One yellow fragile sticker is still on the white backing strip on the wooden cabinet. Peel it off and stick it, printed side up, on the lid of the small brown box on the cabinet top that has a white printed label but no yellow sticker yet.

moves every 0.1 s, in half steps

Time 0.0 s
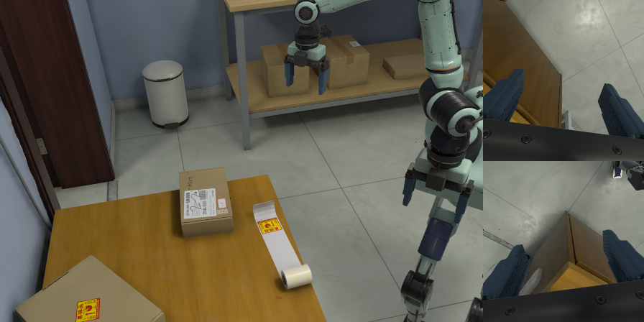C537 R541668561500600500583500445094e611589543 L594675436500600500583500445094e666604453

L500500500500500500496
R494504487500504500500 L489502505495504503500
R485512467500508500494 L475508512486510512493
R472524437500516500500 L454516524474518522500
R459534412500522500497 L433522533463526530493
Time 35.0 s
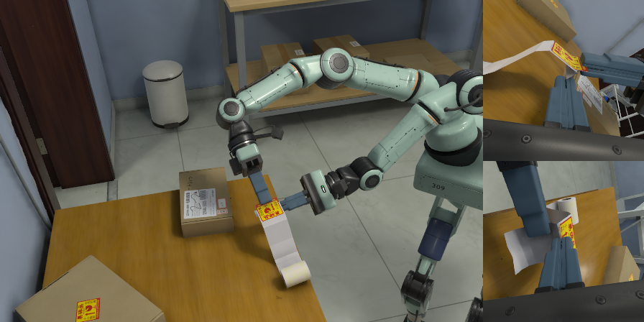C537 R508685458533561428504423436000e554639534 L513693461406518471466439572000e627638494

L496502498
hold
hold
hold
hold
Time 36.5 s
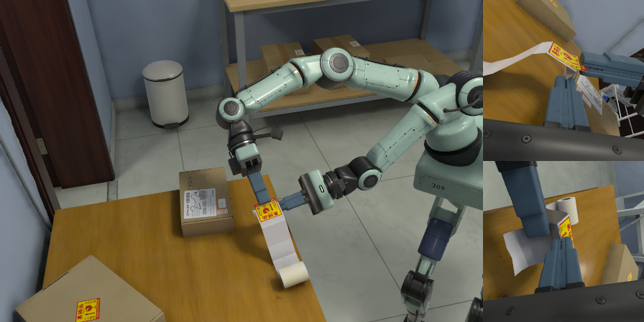C537 R507685458532561428504423436000e554639534 L512692461406518472466439572000e627639494

L492498496
L491500494
hold
L491502494
L491502494
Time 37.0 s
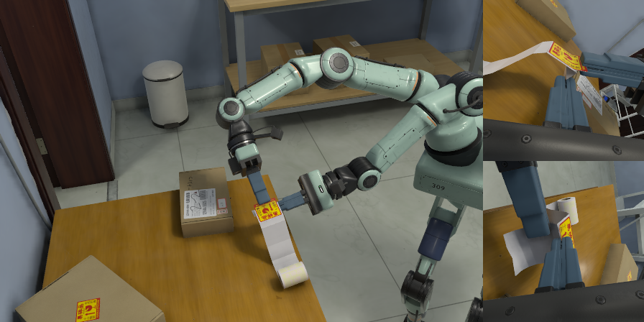C537 R507685458532561428505423436000e554639535 L512692461406518472467439572000e627639493

L490504492
hold
L490504492
hold
hold
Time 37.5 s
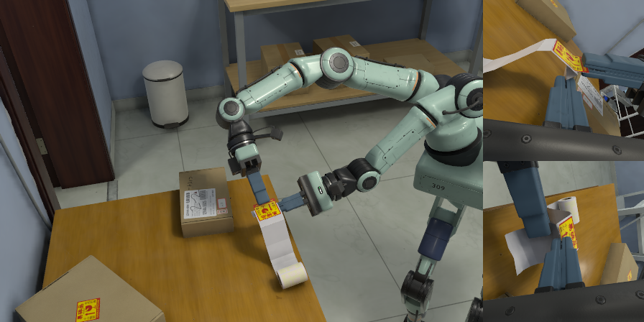C537 R507685458531562428505423436001e554639535 L511693460406518472467439572000e626640493

hold
hold
hold
hold
L498500497
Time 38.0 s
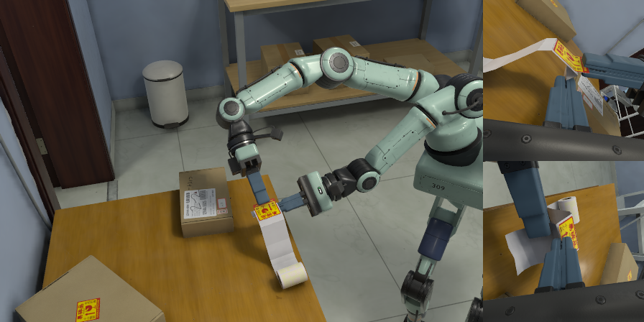C537 R507685458531562428505423436001e554639535 L511693460406518472467439572000e626640493

L502498499
L504498499
L507498500
L507498500
L506498501
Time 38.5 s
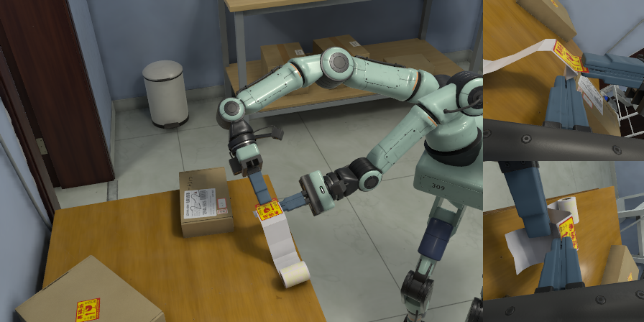C537 R508685458533562428505423436000e555639535 L512693460406518472467439572000e627639493

L503496505512496504500
L498496508524494508500
L498494511535492512500
L495494511540492512500
L495492511541492513500
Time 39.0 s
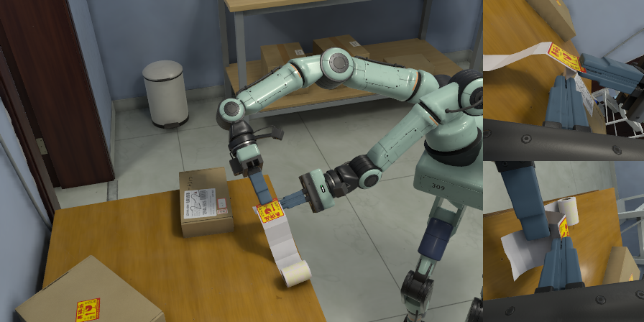C537 R508685458534561429505423436000e554639534 L513692462406519472467427560000e627637491

L495492511541492513500
L495492511541490513500e502496492
L495490511541490513500e502496492
L495488511541490513500e502496492
L496488508542492512500e503496486
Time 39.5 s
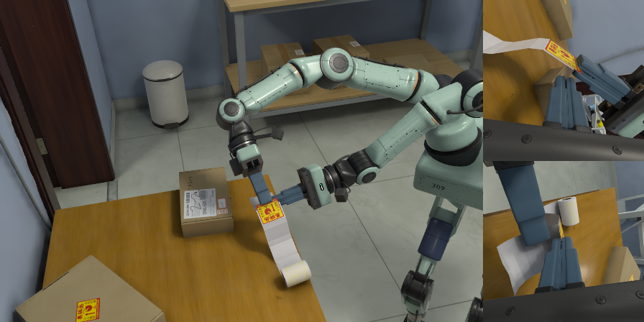C537 R508686458534562429505423436000e554639534 L512690464406518472472411535000e628636489

L497488507540492512500e503494486
L496490505537492511500
L498492504524494508500
hold
hold
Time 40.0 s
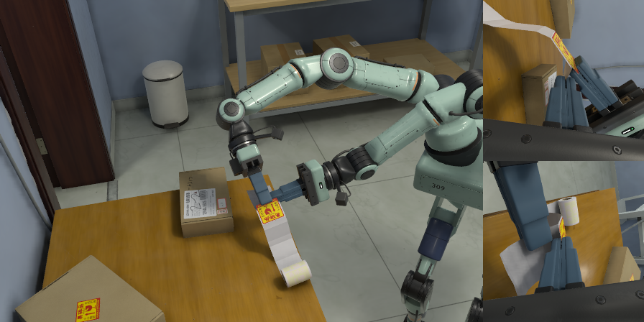C537 R508686458534562429505423436000e554639534 L511688465406518472477404515000e628635486

hold
hold
hold
R491486516 L495490511
R486472529 L491484518
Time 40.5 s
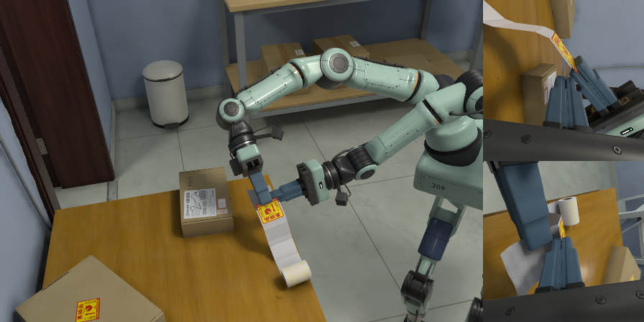C537 R508685459534562429505423436000e554639534 L511688466406518472477404513000e628635486

R486472529 L492484520
hold
R497494507 L498496504
hold
hold
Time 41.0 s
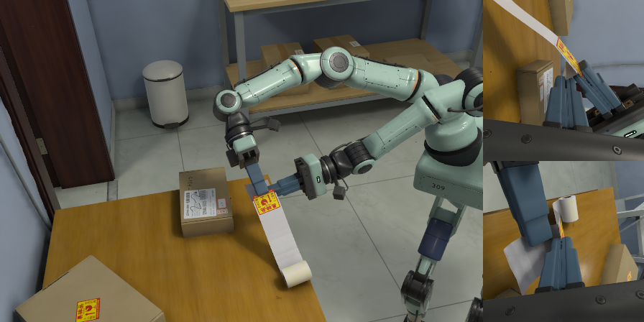C537 R507682462534562429505424436000e555639535 L510686468406518472477404514000e628635488

hold
hold
hold
hold
R499498498 L500500500
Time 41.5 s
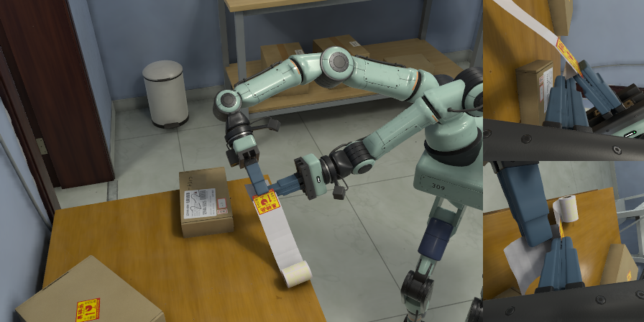C537 R507682462534562429505423436000e555639535 L510686468406518472477404514000e628635488

hold
R499498496
R501498497 L500500500
R501498497
R501496497
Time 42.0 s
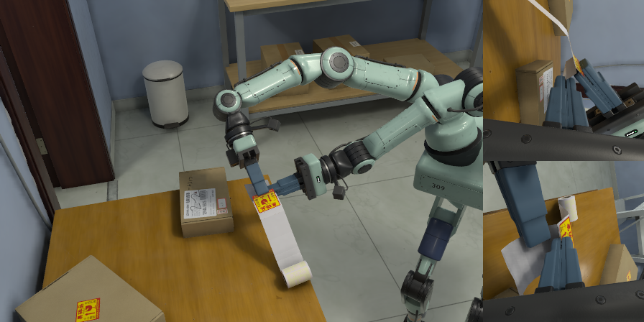C537 R507681462534562429505424436000e555639535 L510686468406518472477404514000e628635488

R499496496
R499496496
R499496496
R499494496
R500494493
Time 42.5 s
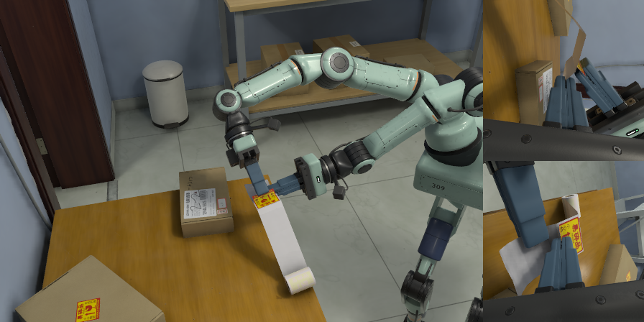C537 R507681461534562429505424436000e555639534 L510686468406518471477404514000e628635488

hold
hold
hold
L501504504502500499500
hold
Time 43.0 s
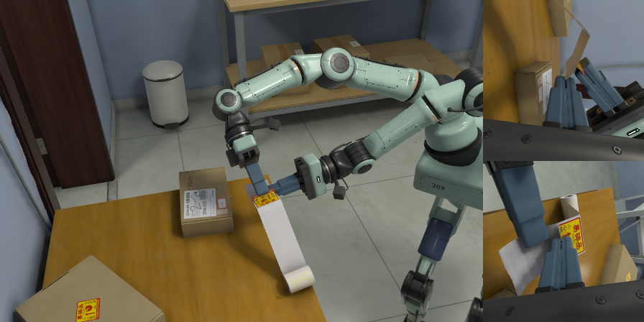C537 R507681461534562429505424435000e555639534 L510685468406518471477404514000e628635488

hold
hold
R498502504
R498508511
R498510511
hold
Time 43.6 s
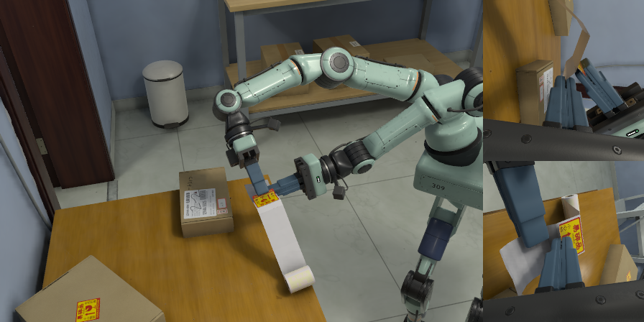C537 R507681462534562429505424436000e555639535 L510686468406519472477404513000e628635488

hold
hold
hold
hold
hold
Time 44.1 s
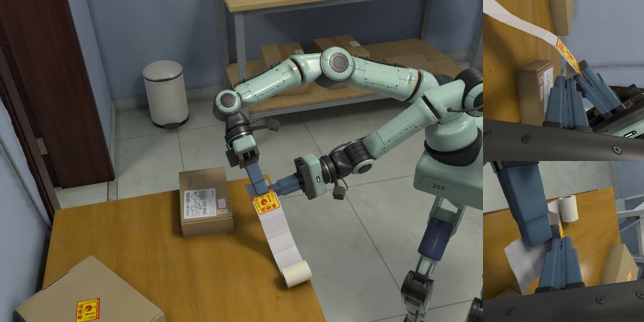C537 R506682462534562429504423436000e554639535 L510686468406519472477404513000e628635488

hold
R500500500 L501500497492500498500
L502502496479502495500
R500498500 L503504493470504491500
L504506492462506490500
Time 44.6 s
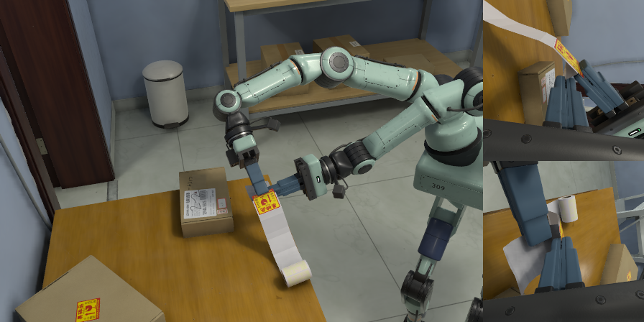C537 R506682462534562429504423436000e555639535 L510686468406519471475406521000e628635489

R499498498 L503506491458508488500
L503506491454508485500
R501498497 L505506489452508487500
L505506489452508487500
R501498497 L504504488452508487500
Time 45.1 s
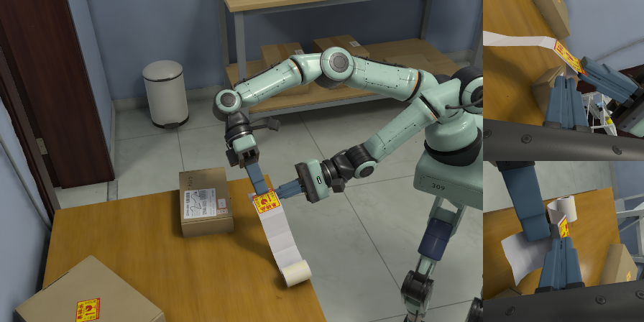C537 R506681462534562429504423436000e555639535 L511688466406518471469419550000e628636492

L504504488451508485500e500506524
R499498498 L505504487454508485500e500506524
L504502488454508485500e499508523
R499498498 L504502488458508488500e499506520
L505500489462506490500e500506517
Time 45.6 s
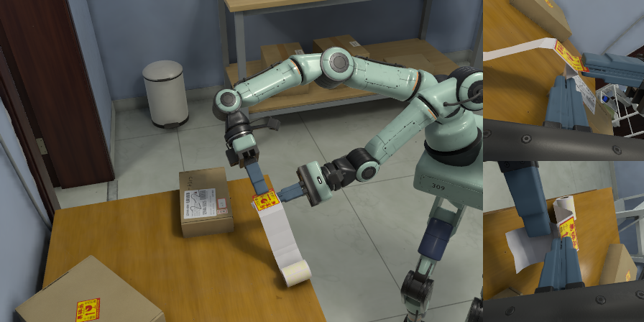C537 R506681462534562429504423436000e555639534 L511688464406519471466442574000e628637496

L503500493474504494500e499504513
hold
R500500500
hold
hold
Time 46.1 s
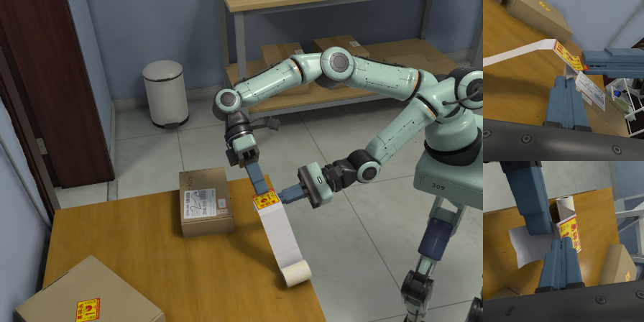C537 R506681461534562429505423436000e555639534 L512689463406518471466452581000e628638498

hold
hold
R500498500
R498496501 L500498500
hold
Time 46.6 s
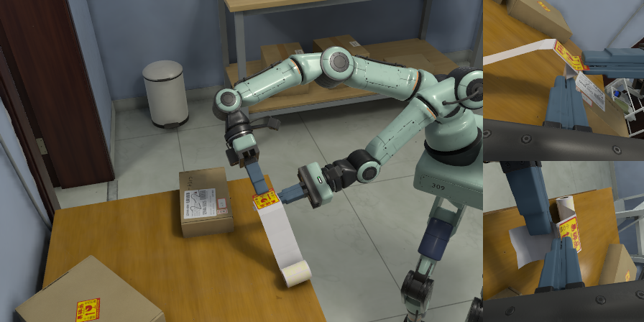C537 R506681462534562429505423436000e555639534 L512688463406518471466452581000e628638498

R498494501 L500498500
L500498500
hold
hold
hold
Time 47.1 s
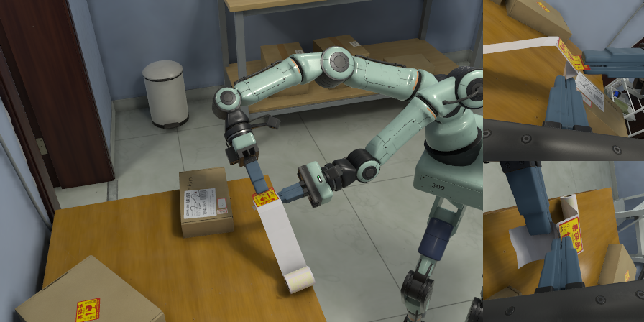C537 R506680462534562429505424436000e555639534 L512688463406518471466452581000e628637498

hold
hold
hold
hold
hold
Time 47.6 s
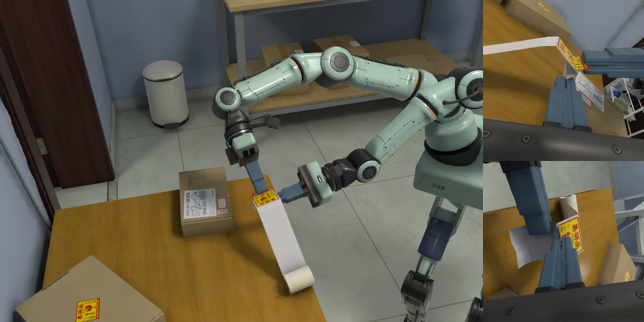C537 R506680462534562429505424436000e555638534 L512688463406518471466452581000e628637498

hold
hold
hold
R500502500503500501500 L502504499494500499500
R500504500508498502500 L503508498491502497500
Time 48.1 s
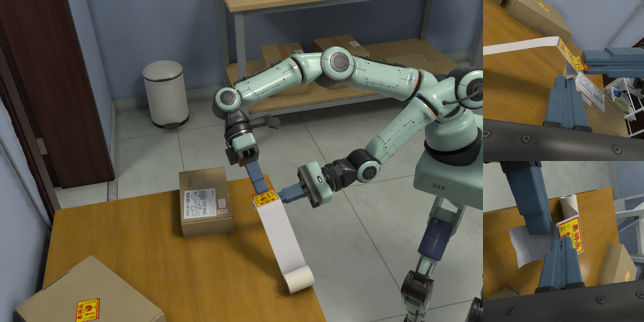C537 R506680462534562429505424436000e555638534 L512688463406518471466453581000e628637498

R502510499514498503500 L504512495485504496500
R503514498518498505500 L504516492479504495500
R505518497522496507500 L506518491476504492500
R505518497522496507500 L506518491474504494500
R505518497523496506500 L506518491473504492500
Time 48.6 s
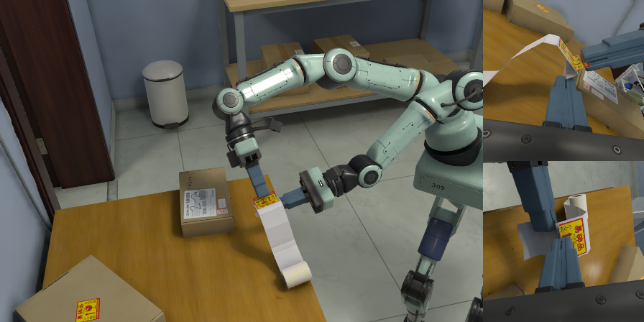C537 R507683461533572439509433426000e555638530 L513691461406518471467467588000e627639499

R505518497524496508500 L506520491473504492500
R505518497524496508500 L508518490473504492500
R505518494524496508500 L508520490474504491500
R505520497523496506500 L508520490474506491500
R505520497523496506500 L508520490473506492500
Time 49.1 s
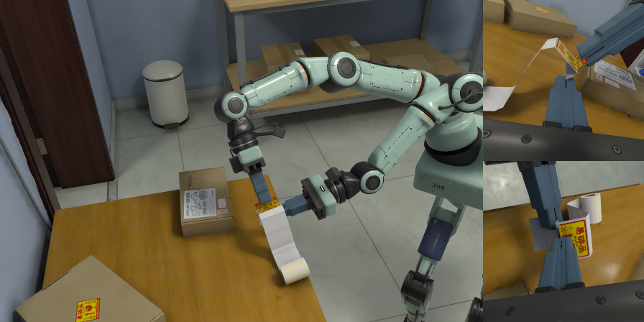C537 R508687460531582452514446417000e556637524 L514695460406518471469486594000e626642500

R505520497524494508500 L508520490473506492500e497510495
R504518495524494508500 L506518491473504492500e498504487
R502514496524496508500 L506512491474504491500e500494478
R502508496522496507500 L504504492476504492500e500490476
R502502499519496506500 L503500493477504494500e500488476
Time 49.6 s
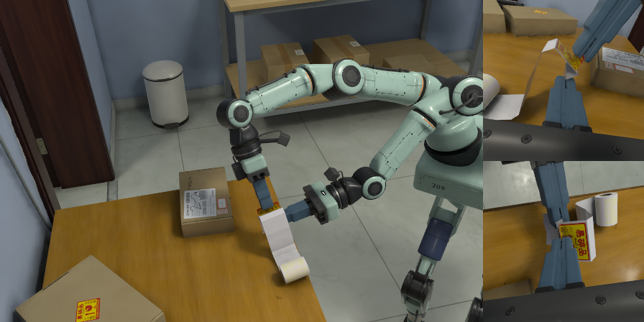C537 R509690459528590467520461410000e557639517 L515698458406518471472505596000e626643498

R502498499518496505500 L501498494479504495500
R500498500515498504500 L502498496484504494500e501490480
R500500500512498504500 L501500497488502496500
L501500497e502494484
Le500496490
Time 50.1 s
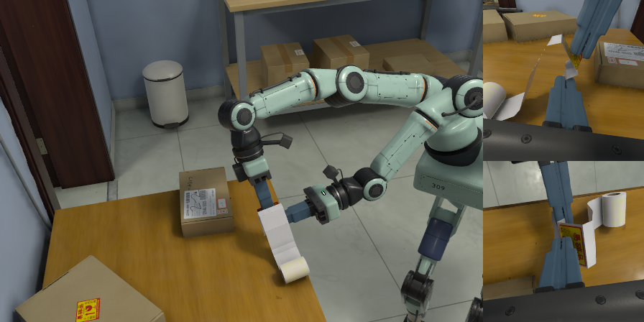C537 R509689460526593475522469407000e558640512 L515698457406518471474515595000e626641495

hold
L499500498499500498500
R500500500 L500500500
hold
hold
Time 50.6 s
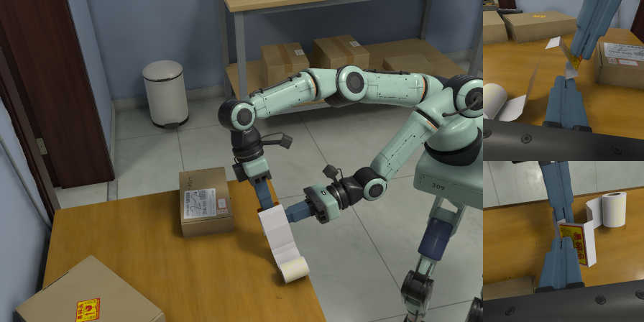C537 R509689459526593475522470407000e558640511 L515698457406518471474516595000e626641494

hold
hold
hold
hold
hold
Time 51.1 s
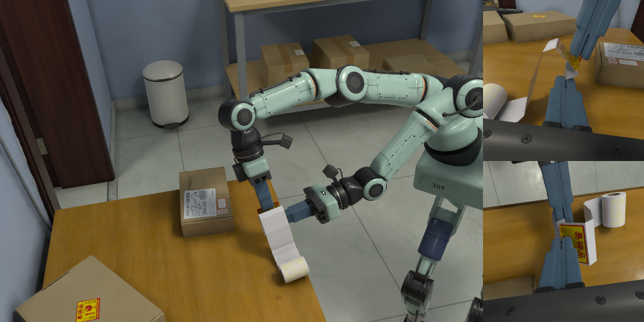C537 R509689459526593475522470407000e558640511 L515698457406518471474516595000e626641494

L502502499
L501502497
L501504497e500498486
L501504497e502496482
L502502496e501496480
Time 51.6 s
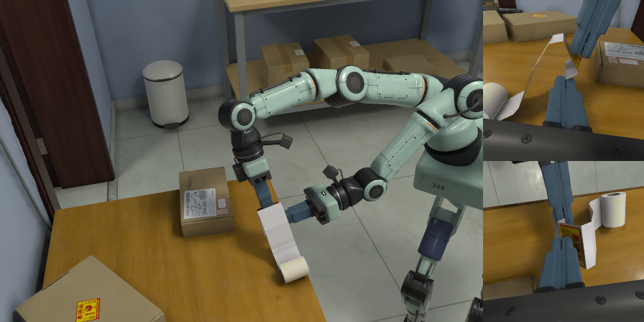C537 R509690459526593475522469407000e558640511 L515698457406518471474516595000e626641493

L502502496e502496482
L502502496e501496480
L502504496e501496480
Le500498486
hold
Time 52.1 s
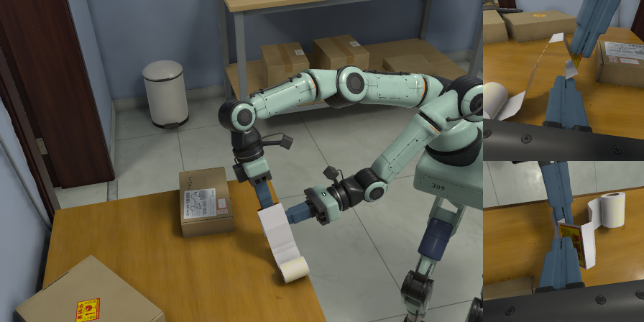C537 R509690459526593475522469407000e558641511 L515698457406518471474516595000e626640489

hold
hold
hold
hold
R498498504
R497498507
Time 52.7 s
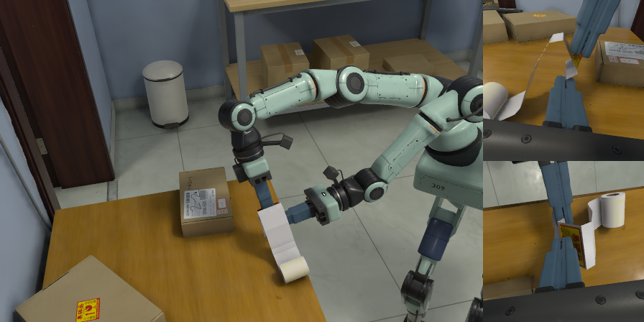C537 R509690459526593475522469407000e558641511 L515698457406518471474516595000e626640489

hold
R496498508
R497498509
hold
R497498509
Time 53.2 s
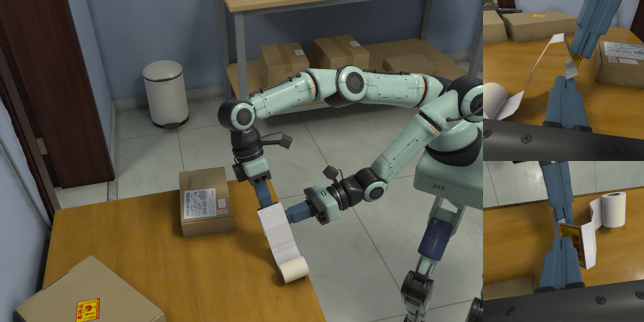C537 R509690460526593475522469408000e558640512 L515698457406518472474516595000e626640489

hold
hold
R497496507
hold
R498498504
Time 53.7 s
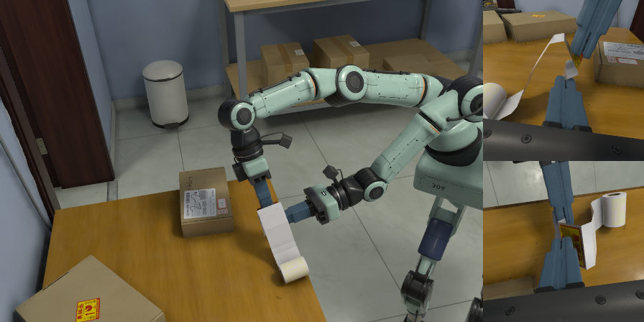C537 R509690460526593475522469408000e558640512 L515698457406518472475516595000e626640489

R500498500 L503502493
R501500497 L501500494
L501500497
R502500499498500501500 L500500500
L501502502498500501500
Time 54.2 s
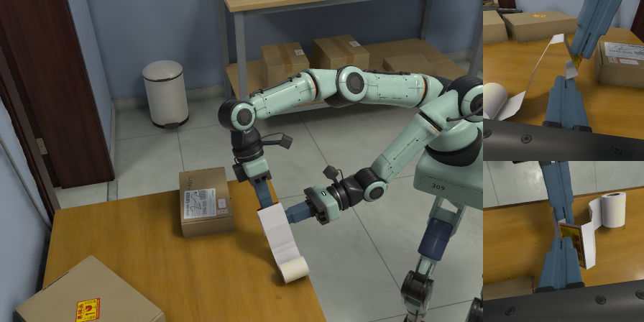C537 R509690459526593475522469407000e558640512 L515698457406518471474516595000e626640489

R503496501494502502500 L501502504
R504496499492502503500 L502502506498500504500
R504494499489502502500 L502500506498500504500
R504494499488502503500 L502500506496500505500
R506494501486502505500 L502500506496500505500
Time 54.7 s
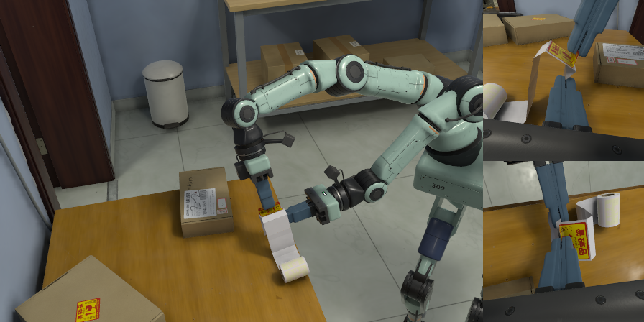C537 R510689459524592470521465409000e559635517 L516698458405516471474516595000e626640489

R506494501486502505500 L501498509496502505500
R506494501486502505500 L501498509497502507500
R506494501486502505500 L501496509496502508500
R506494501485504503500 L501494509
R506492501485504503500e506478537 L501492509495500506500
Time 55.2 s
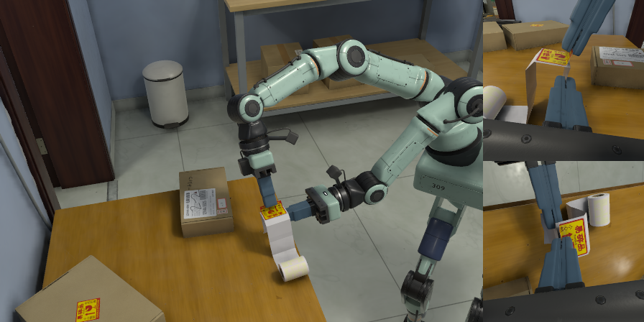C537 R511688459521589460521456413000e560628524 L516698459405510472474518595000e626642490

R507494500487502502500e505482535 L503492508496500505500
R507494500488502503500 L502492506496500508500
R507494500486502505500 L502490506496502508500
R506494501485502503500 L502490506496502508500
R507494503485502503500 L503490505
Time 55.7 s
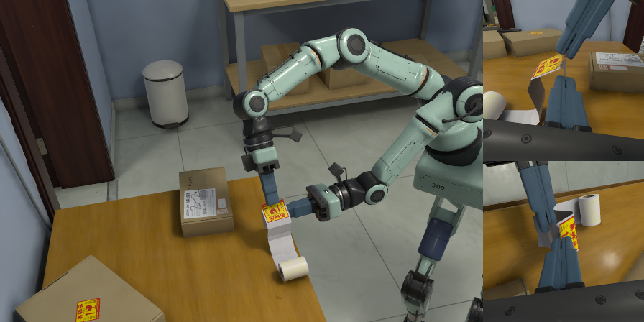C537 R512687459518586452521449417000e562624531 L516696461404505472474519595000e626642492

R507494503487500502500 L503490505496500505500
R506494501489500502500 L502490503496500505500
R504496499489500502500 L502490503496500505500
R504498499491500501500 L502492503
R503498501 L501492502498500504500
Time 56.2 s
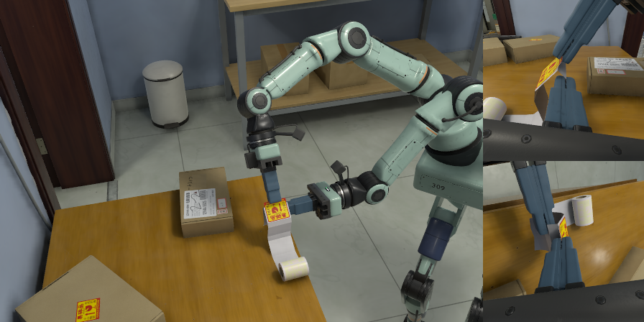C537 R513686460516582445522443421000e563622535 L517694462404501473474521594000e626642493

R503498501496500501500
hold
hold
hold
hold
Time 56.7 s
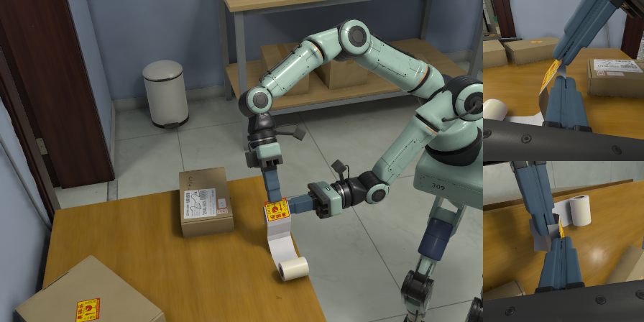C537 R513685460516581443522441422000e563622536 L517693462404500473473521594000e626642493

hold
R502500499 L500500500
R501498497
R502498496
hold
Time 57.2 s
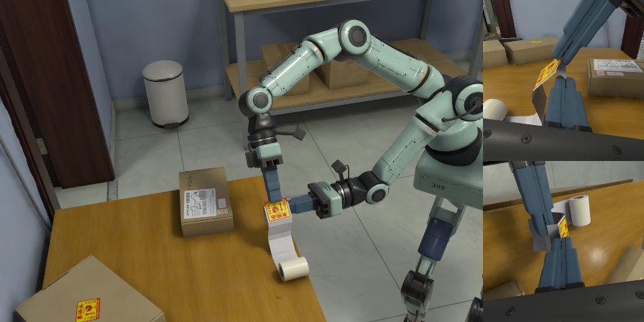C537 R513685459516581443522441422000e563622536 L517693462404500473473521594000e626642493

R501498497
R501498497
R502496496
R502496496
R503496493
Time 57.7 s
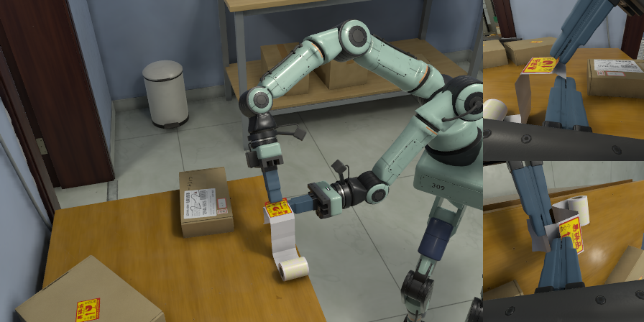C537 R514685459516581443522441422000e563621535 L517693462404500473473521594000e626642493

R503494493
R503494491
hold
R501496494 L499502503500502500500
R499504506
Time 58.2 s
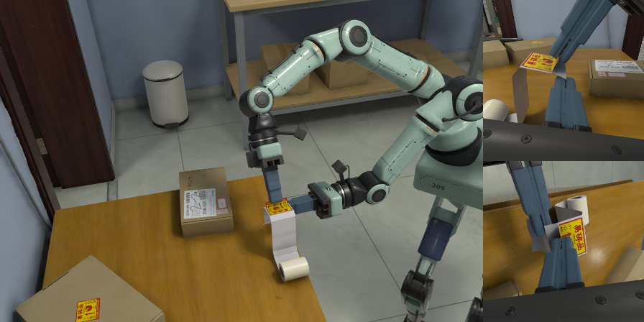C537 R514684458516581444522442422000e563621535 L517693461404500472473521594000e626641493

R496510515
R497512517
hold
R498504504
R501500497
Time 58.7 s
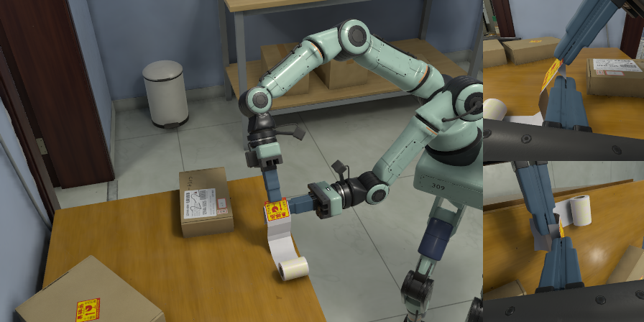C537 R513686460516581443522441422000e563621536 L517694462404500473474521594000e626642493

R501498497
hold
hold
hold
hold
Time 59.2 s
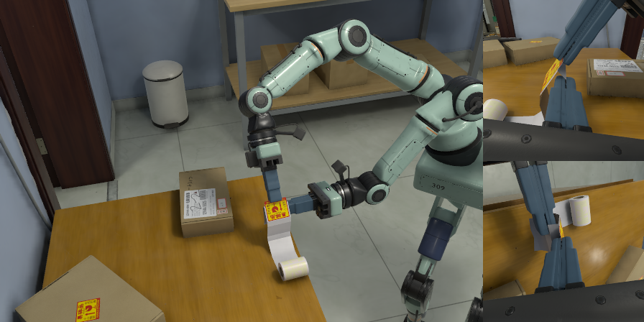C537 R513685460516581443522441422000e563621536 L517693461404500473474521594000e626642492

R502500499500500500510
R500500500500500500507
hold
R500500500
hold
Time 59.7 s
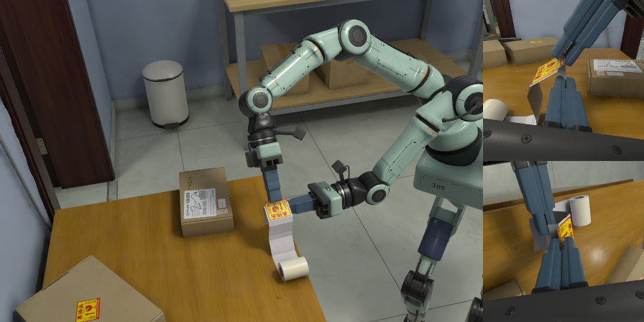C537 R513685460516581443522441422005e563621536 L517693461404500473474521594000e626642492

hold
hold
hold
hold
hold
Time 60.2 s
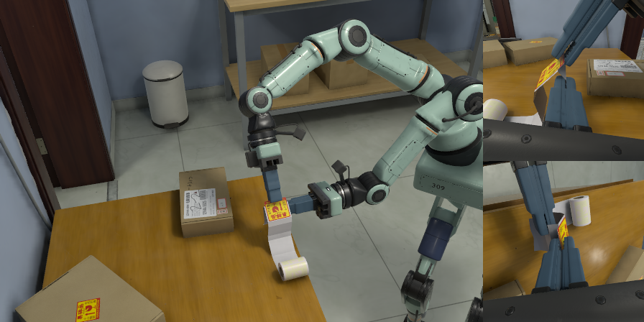C537 R513685460516581443522441422005e563621536 L517693461404500473474521594000e626642492

hold
R500500500491500497500
R500502500482500495500
R500504500473500492500
R500502500467500491500
